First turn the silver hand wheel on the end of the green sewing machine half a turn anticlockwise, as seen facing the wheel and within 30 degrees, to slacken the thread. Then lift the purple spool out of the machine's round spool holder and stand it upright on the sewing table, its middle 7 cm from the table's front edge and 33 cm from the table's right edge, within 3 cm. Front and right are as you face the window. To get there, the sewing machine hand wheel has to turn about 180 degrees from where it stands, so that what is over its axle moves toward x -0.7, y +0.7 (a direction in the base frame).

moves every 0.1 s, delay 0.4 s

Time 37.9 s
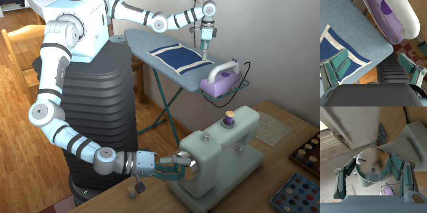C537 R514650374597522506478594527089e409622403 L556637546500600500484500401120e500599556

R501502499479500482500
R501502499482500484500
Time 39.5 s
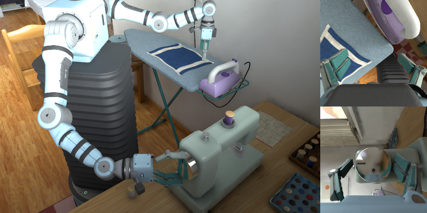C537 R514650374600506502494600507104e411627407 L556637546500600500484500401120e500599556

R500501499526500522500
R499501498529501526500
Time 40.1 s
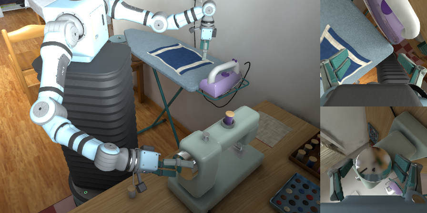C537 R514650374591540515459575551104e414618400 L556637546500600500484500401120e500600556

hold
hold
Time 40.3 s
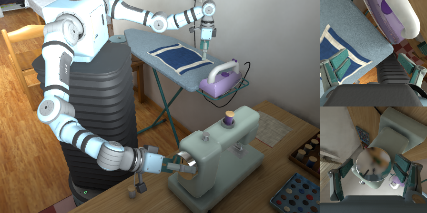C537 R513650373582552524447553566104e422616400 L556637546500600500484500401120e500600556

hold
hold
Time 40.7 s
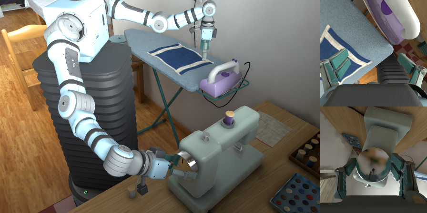C537 R513650374572559536440529575089e435611400 L556637546500600500483500401120e500600556

R501501499485500487500
R501501499479500482500
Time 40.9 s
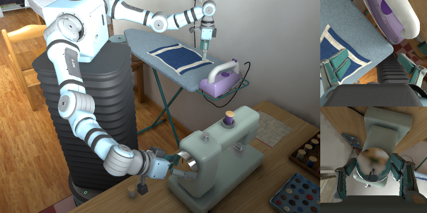C537 R513650374572559536440529574088e435611400 L556637546500600500484500401120e500600556

R501501500476500480500
R501501500477500480500
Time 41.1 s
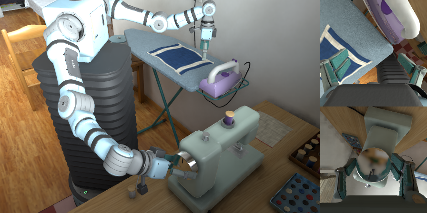C537 R513650374573559535440530574088e434612400 L556637546500600500484500401120e500599556

R501501500478500480500
R501501501480500482500
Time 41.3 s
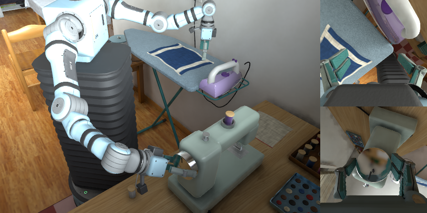C537 R513650374578556529443543570088e427615400 L556637547500600500484500401120e500599556

R501501501482501485500
R501501501485501487500
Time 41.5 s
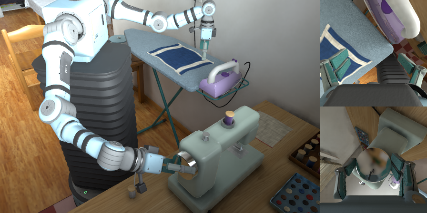C537 R513650374585549520451562560089e418617400 L556637546500600500484500401120e500599556

R501501501486501488500
R501501501485501487500
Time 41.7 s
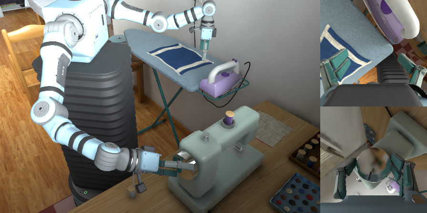C537 R513650374591538513460578548089e413618400 L556637546500600500484500401120e500599556

R501501501485500487500
R501501501485500487500
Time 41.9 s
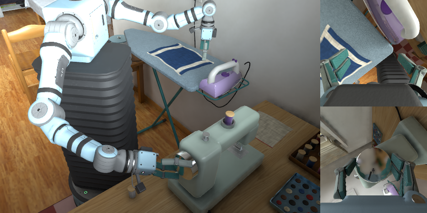C537 R514650374595529508470588537089e410620401 L556637546500600500484500401120e500599556

R501501501483500485500
R501501501480500483500
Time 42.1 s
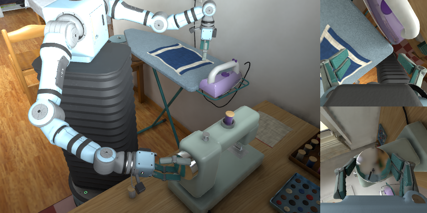C537 R514650374597522505478594527089e409622403 L556637546500600500484500401120e500599556

R501502500479500482500
R501502500482501484500
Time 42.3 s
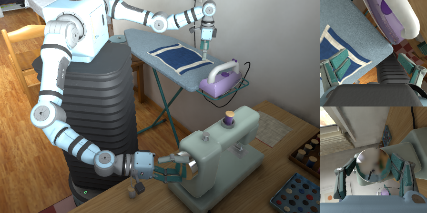C537 R514650374599513503486598516089e410624405 L556637546500600500484500401120e500599556

R501502501488501488531
R501502501494501494500
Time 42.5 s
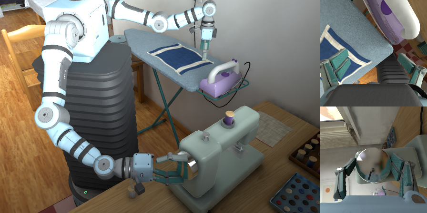C537 R514650374600504502496600504089e412627407 L556637546500600500484500401120e500599556

hold
hold
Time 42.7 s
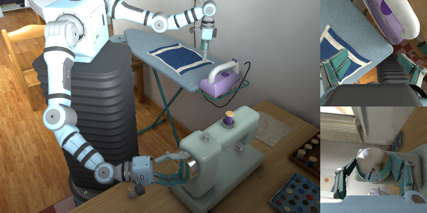C537 R513650374600491503509599488089e417630410 L556637546500600500484500401120e500599556

hold
R501502498
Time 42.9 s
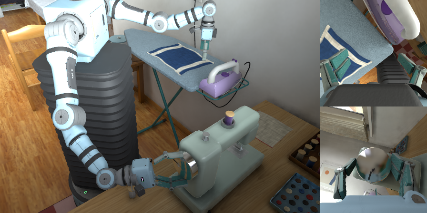C537 R513650374598483504518596477090e423631412 L556637546500600500484500401120e500600556

hold
hold
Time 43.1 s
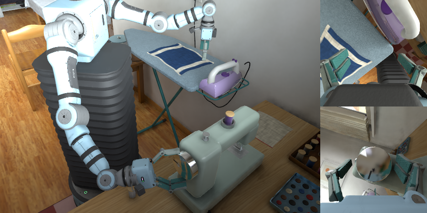C537 R513650374598481504519595475117e425631412 L556637546500600500483500401120e500600556

hold
hold
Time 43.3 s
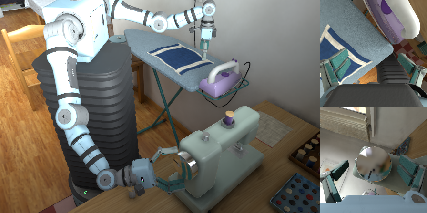C537 R513650374598481504519595476120e425631412 L556637546500600500483500401120e500600556

hold
R501503498
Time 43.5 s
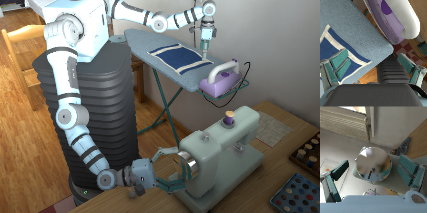C537 R514650374598481504519595476120e425631412 L556637546500600500484500401120e500599556

hold
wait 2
R493503498503495505500
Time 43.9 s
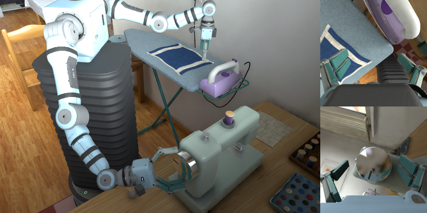C537 R514650374598481504519595476120e425631412 L556637546500600500484500401120e500599556

R485502500506490511500
R480498505509485516500
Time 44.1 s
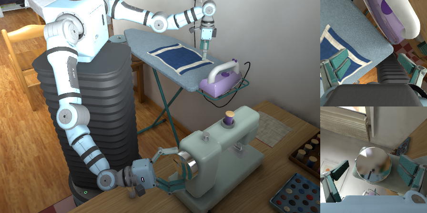C537 R514650374598481504519595476120e425631412 L556637546500600500484500401120e500600556

R480493513511480519500
R483487521511477521500
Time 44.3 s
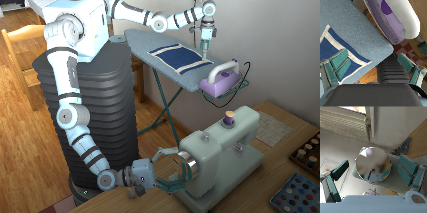C537 R514650374598482504519595477120e425631412 L556637546500600500484500401120e500600556

R487480529508476520500
R492472536501475517500
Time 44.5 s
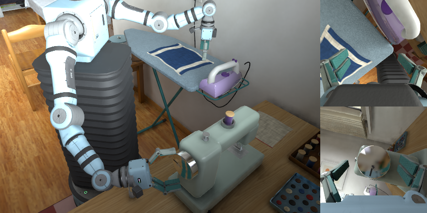C537 R510650374599491512511598483120e421630410 L556637546500600500484500401120e500599556

R496466541494474512500
R501460543489476506500
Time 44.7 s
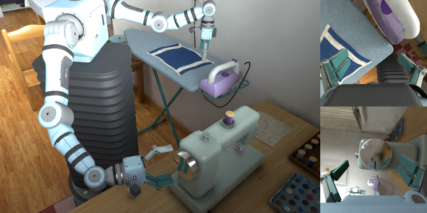C537 R507649376598500522502600490120e415625405 L556637546500600500483500401120e500599556

R506458541486479500500
R512458538480479493500
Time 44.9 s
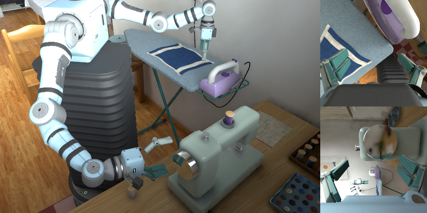C537 R504645382592511537489599497120e411620401 L556637546500600500484500401120e500599556

R518462531474479487500
R528473520469481480500
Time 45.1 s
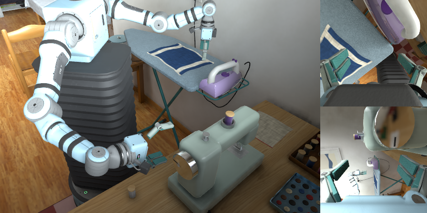C537 R503638390583521552481598491120e410614398 L556637546500600500484500401120e500599556

R537483508465483477480
R545491500463484478500
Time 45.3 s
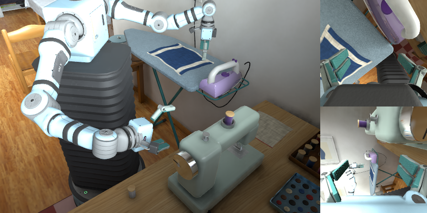C537 R505629399574528561481596479120e411609396 L556637546500600500484500401120e500599556

R549495496463486483460
R551496495463487490500
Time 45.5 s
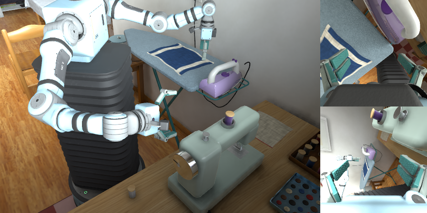C537 R509619407566536566497589454120e416609395 L556637546500600500484500401120e500600556

R549495495464490495469
R547495496466493499500
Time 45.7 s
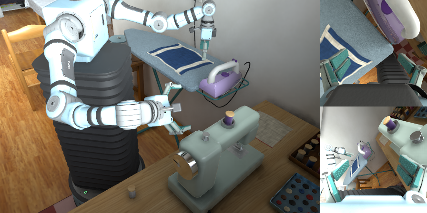C537 R517617408564542564518573434114e427611398 L556637546500600500484500401120e500600556

R544495497467495501500
R534496497473497502500
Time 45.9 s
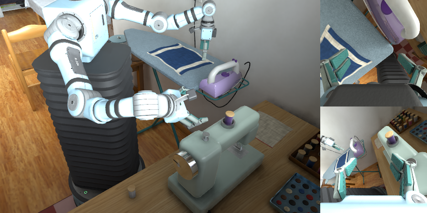C537 R528616406563551559533551421080e441610403 L556637546500600500484500401120e500600556

R524497497479499502500
R512499498487500501500
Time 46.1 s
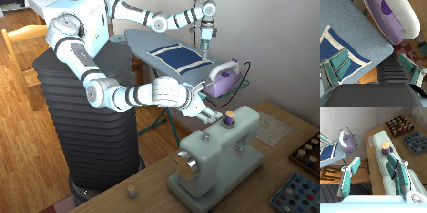C537 R538615405560563550541530414063e455604408 L556637546500600500484500401120e500600556

R504500498
hold
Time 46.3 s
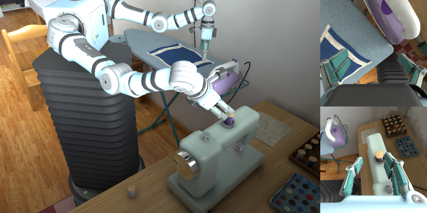C537 R544614405557571542544517412058e465596414 L556637546500600500484500401120e500600556

hold
R503511501
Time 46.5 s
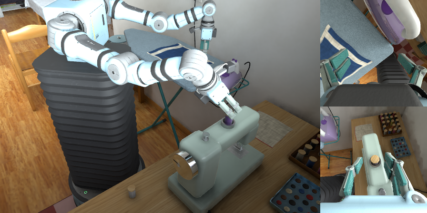C537 R550613405555578530545503411058e470589418 L556637547500600500484500401120e500600556

R505519502
R506523503
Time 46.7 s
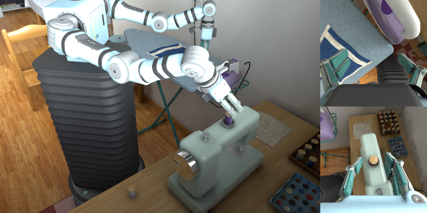C537 R550613405555579528545500411058e471589419 L556637546500600500484500401120e500600556

R506523502
R504518501
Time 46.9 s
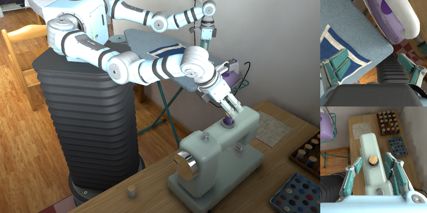C537 R550613404555579528545500411058e471589420 L556637546500600500484500401120e500599556

R503511500
R502505500
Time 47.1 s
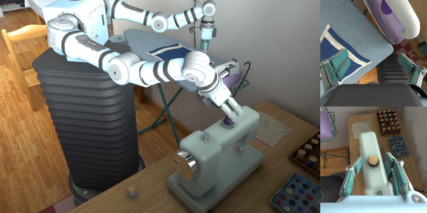C537 R552618405555579528545500411058e471590420 L556637546500600500484500401120e500599556

hold
hold
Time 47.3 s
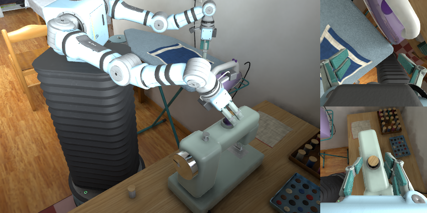C537 R553622406555579528545500411058e472592421 L556637546500600500484500401120e500600556

R500501500500500500462
hold
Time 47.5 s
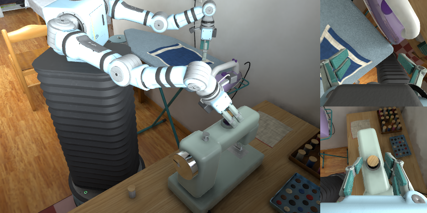C537 R553624406555579528545500411058e472592421 L556637546500600500484500401120e500600556

hold
hold
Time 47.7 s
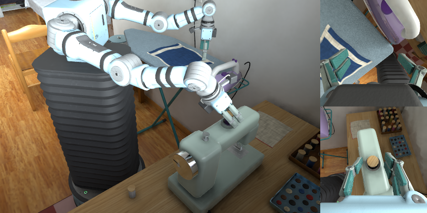C537 R553624406555579528545500411058e472592421 L556637546500600500484500401120e500600556

hold
hold
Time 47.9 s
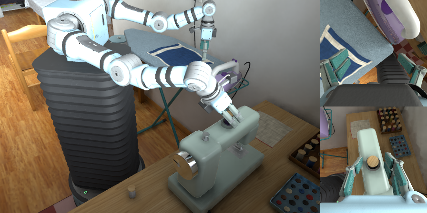C537 R553624406555579528545500411053e472592421 L556637546500600500484500401120e500600556

hold
hold
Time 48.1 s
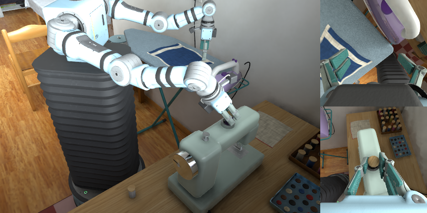C537 R554624406555579528545500411027e472592421 L556637546500600500484500401120e500600556

hold
hold
R499501501
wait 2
R500501500
hold
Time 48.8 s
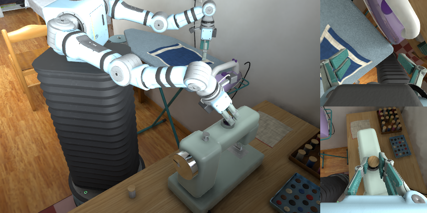C537 R554624406555579528545500411026e472592421 L556637546500600500484500401120e500600556

R500499499
R500490500
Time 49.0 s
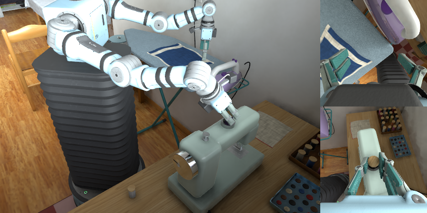C537 R553624406555579527545500411026e472593421 L556637546500600500484500401120e500600556

R498478500
R488469500499496498500
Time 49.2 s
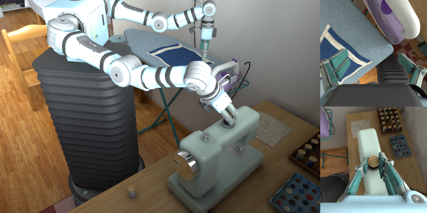C537 R553624406555579528545500411026e472593421 L556637546500600500484500401120e500599556

R475468500499491496500
R459487499501486498500
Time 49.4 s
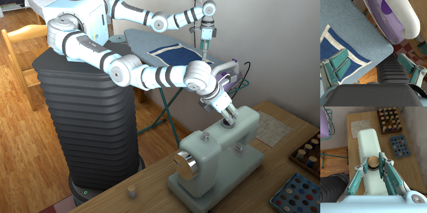C537 R553623406555579528545500411026e472593421 L556637546500600500484500401120e500600556

R446508497504482503500
R442520495504480505500
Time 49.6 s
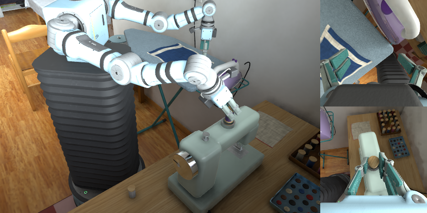C537 R553619406555579527545500411026e472591421 L556637546500600500484500401120e500599556

R441523494503481505500
R443525493501484503500
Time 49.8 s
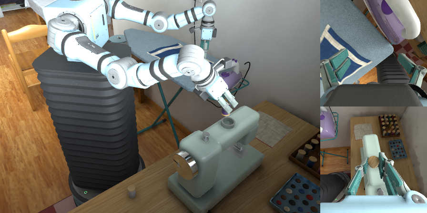C537 R547611406557577529551496414026e470593419 L556637547500600500484500401120e500599556

R443528492500486502500
R446531489501488501500
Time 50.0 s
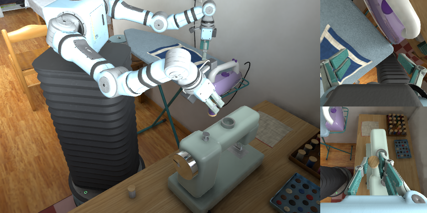C537 R538612406553577535558497419026e464599414 L556637547500600500484500401120e500599556

R449535485501491501500
R454538480502494501500
